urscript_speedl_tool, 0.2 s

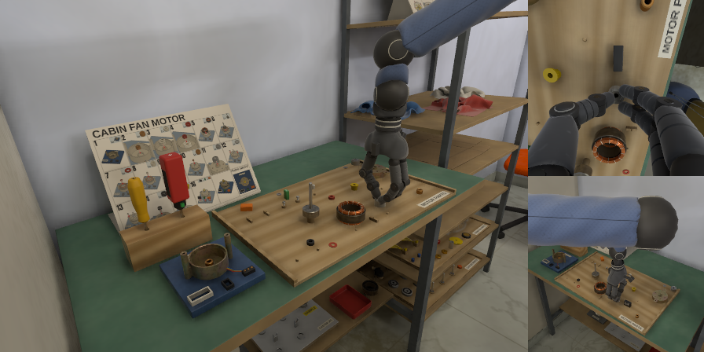R 289 400 778, -1 100 1, 59 2 -80, 5, tips 0 -13 175, 15 14 177, -15 15 177. Base. Camera 445, -3 39 92, 100 7 0

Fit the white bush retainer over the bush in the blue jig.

speedl(in_tool([-0.007, 0.000, -0.068, 0.00, 0.00, 0.00]), a=5)
rq_move(255)
set_thumb([0.000, 0.000, 0.000])
set_index([0.000, 0.000, 0.000])
set_middle([0.000, 0.000, 0.000])
set_base([0.000, 0.000, 0.00])
